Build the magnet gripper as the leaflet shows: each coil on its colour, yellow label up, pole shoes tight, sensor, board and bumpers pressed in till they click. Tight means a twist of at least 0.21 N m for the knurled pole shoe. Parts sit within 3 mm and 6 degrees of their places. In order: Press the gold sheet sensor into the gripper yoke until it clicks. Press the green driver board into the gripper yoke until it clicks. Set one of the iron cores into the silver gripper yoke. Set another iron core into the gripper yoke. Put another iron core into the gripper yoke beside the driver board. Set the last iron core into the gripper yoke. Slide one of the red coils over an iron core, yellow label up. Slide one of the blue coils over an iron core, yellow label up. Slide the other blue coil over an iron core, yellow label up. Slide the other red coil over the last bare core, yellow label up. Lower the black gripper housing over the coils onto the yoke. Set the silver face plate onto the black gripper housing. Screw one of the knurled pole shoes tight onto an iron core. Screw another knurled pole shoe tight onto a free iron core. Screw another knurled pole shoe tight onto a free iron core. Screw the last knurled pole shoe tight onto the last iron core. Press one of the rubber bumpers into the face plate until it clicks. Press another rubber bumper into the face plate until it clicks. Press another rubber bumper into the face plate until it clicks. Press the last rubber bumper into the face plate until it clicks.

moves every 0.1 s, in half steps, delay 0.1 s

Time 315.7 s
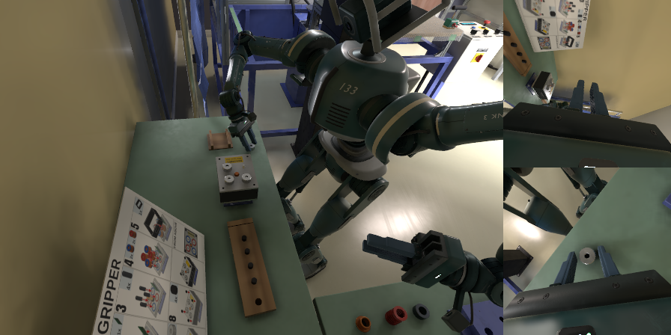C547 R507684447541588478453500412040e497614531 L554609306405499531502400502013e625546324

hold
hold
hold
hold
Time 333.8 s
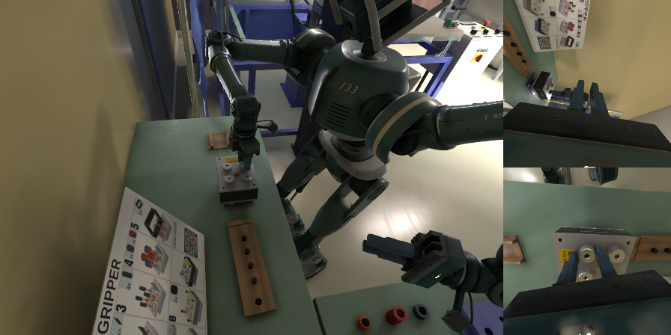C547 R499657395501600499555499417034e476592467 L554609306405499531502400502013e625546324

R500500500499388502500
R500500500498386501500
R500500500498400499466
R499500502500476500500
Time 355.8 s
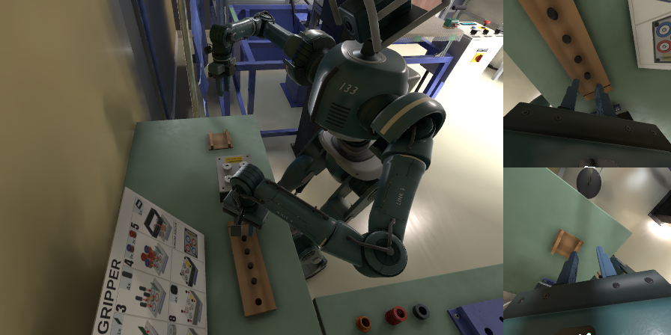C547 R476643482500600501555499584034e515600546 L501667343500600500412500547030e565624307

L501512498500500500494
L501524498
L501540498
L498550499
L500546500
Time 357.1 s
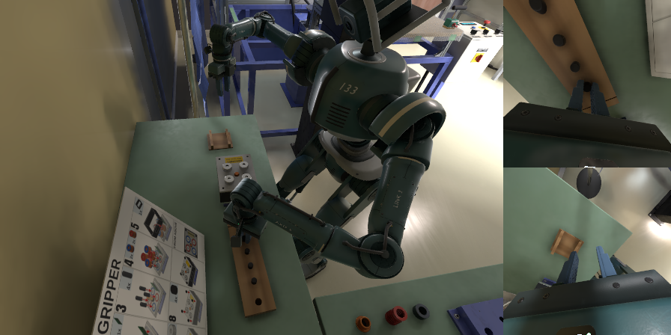C547 R476643482500600501555499584034e515600546 L500679342500600500412500547014e567629308

hold
hold
L500482500
L499460504
L492434514500506500500
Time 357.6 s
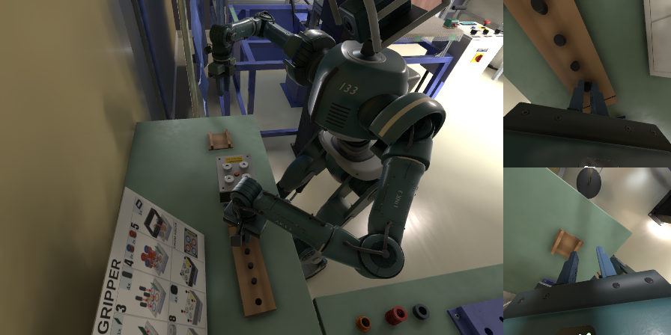C547 R476643482500600501555499584034e515600546 L500677342500600500412500547013e567629308

L483420530502514501500
L470418554500520500500
L460424572500520500500e428458533
L454432585500520500500e422444540
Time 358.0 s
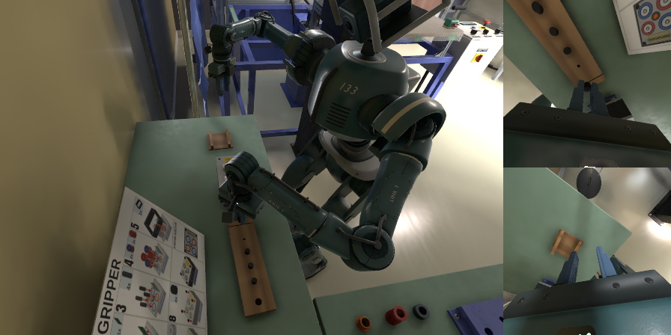C547 R476643482500600501555499584034e515600546 L495659353500600500418500557013e556621312

L454436586500520500500e427432541
L454446585502518501500e431444551
L457458577502514501500e440464555
L472490552500508500500
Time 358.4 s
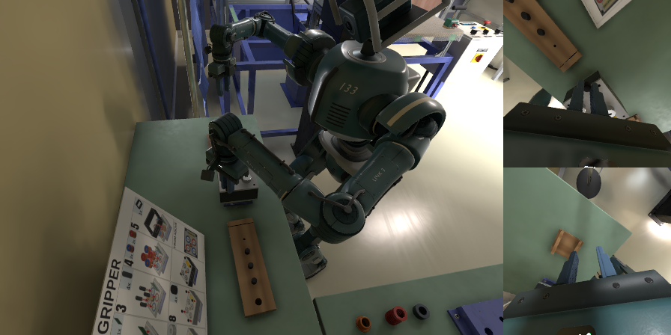C547 R476643482500600501555499584034e515600546 L487649368500600500425500566013e544611319

L489518524
L497524503
hold
hold
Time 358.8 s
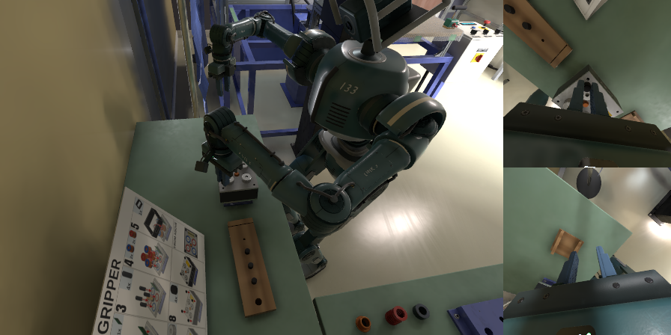C547 R476643482500600501555499584034e515600546 L484651373500600500427500568013e539611324

hold
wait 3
L499502502
L499506502500502500500
L498510501
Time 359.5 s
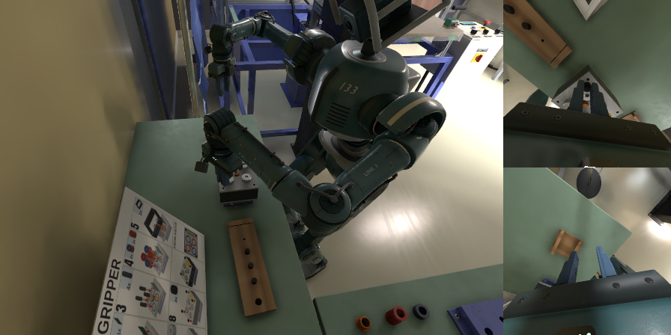C547 R476643482500600501555499584034e515600546 L484651373500600500427500568013e539611324

L498512501
L500512500
L502512501
L500512500
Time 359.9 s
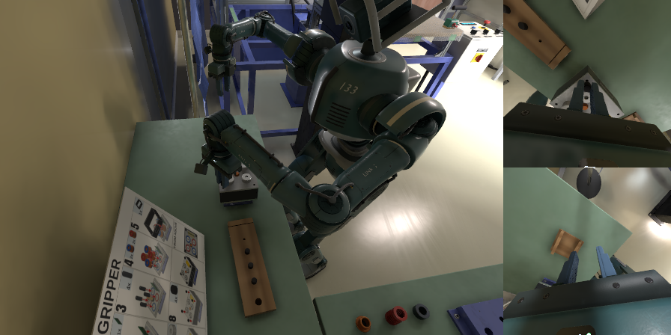C547 R476643482500600501555499584034e515600546 L484653373500600500427500569013e539612325

L500512500
L500512500
L500510500
L500510500
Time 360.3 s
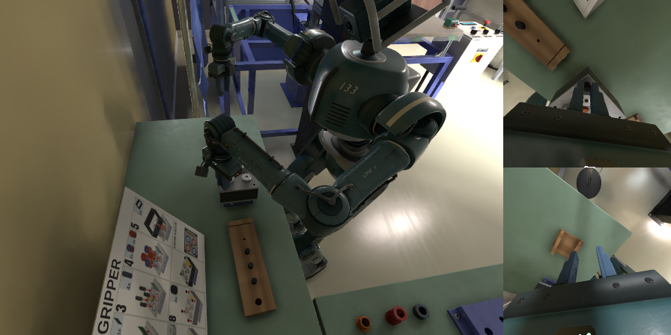C547 R476643482500600501555499584034e515600546 L484656373500600500427500569013e540614325

L500512500
L500510500
L500500500
hold
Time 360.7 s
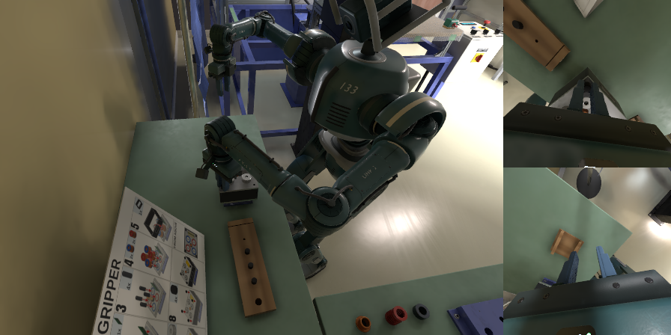C547 R476643482500600501555499584034e515600546 L484657373500600500427500569013e540614325

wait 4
L500506500
L500512500
L500518500
L500522500
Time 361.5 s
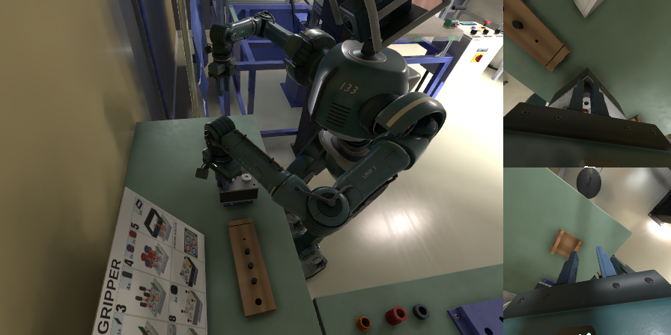C547 R476643482500600501555499584034e515599546 L484657373500600500427500569013e540614325

hold
L502518499
L502510499
L502502501
L502500501
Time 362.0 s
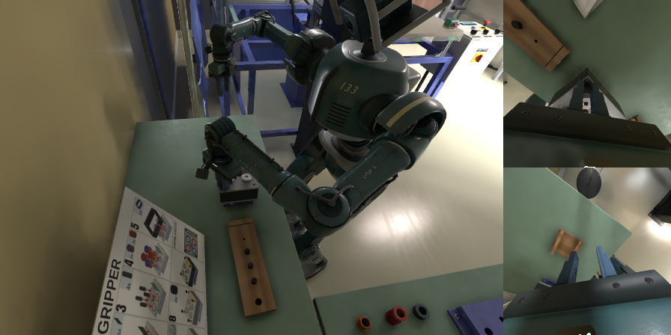C547 R476643482500600501555499584034e515600546 L484658373499600500427500569013e540615324

hold
hold
L502500501501500498510
L502500501501500498508
hold
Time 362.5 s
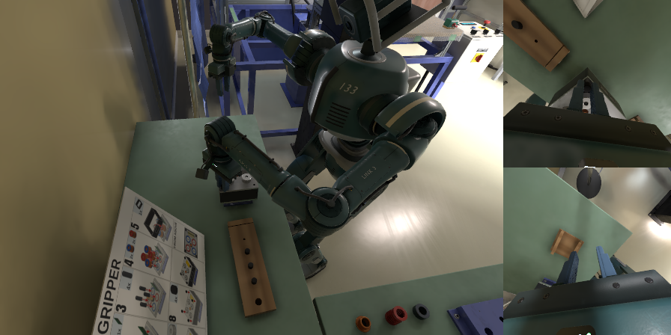C547 R476643482500600501555499583034e515600546 L484658373500600500427500569017e540615325

hold
L498496499
L499484498
L502472494500498500509
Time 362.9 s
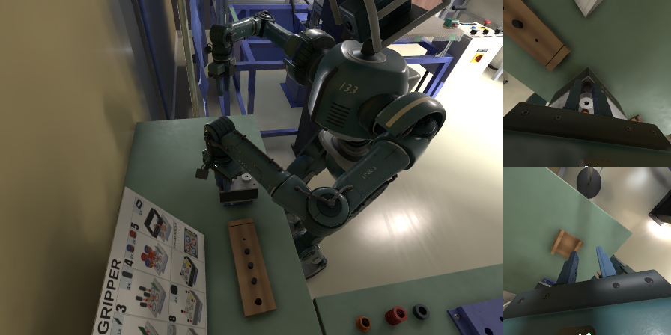C547 R476643482500600501555499584034e515600546 L484657373500600500427500569021e540614325

L514466473500492500500
L526468447500488500500
L536482421500486500500
L541500410500484500500
